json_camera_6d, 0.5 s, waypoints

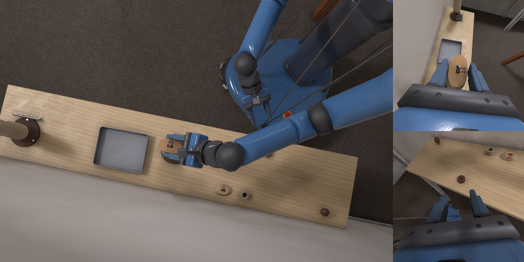R 229 -47 1274, 33 74 58, -92 40 2, 50. L -79 46 1088, -75 -10 65, 20 -98 8, 46. Base. Camera 1389, 0 -9 -100
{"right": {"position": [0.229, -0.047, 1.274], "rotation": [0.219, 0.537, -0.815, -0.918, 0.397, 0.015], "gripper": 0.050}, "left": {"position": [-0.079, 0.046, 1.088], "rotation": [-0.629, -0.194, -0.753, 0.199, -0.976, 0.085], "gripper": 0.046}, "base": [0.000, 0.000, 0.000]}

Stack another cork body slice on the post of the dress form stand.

{"right": {"position": [0.268, 0.054, 1.310], "rotation": [0.202, 0.539, -0.817, -0.947, 0.322, -0.022], "gripper": 0.050}, "left": {"position": [-0.078, 0.049, 1.123], "rotation": [-0.629, -0.194, -0.753, 0.199, -0.976, 0.085], "gripper": 0.056}, "base": [0.000, 0.000, 0.000]}
